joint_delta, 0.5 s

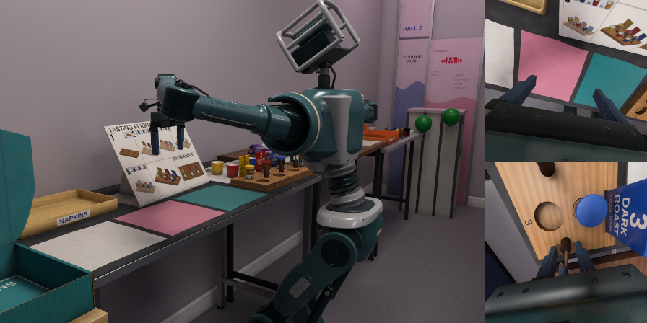R joints 102 98 -106 120 -94 87 -64, 311 -446 903, 0 0 -100, 100 -8 0, 34. L joints 110 55 -96 101 -76 98 -133, 452 268 1044, 0 0 -100, 0 -100 0, 110. Torso joints 365. Base. Camera -446 1303 1263, 50 -84 -19, -86 -51 0

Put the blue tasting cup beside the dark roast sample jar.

R514502533503521541500500 B500500500
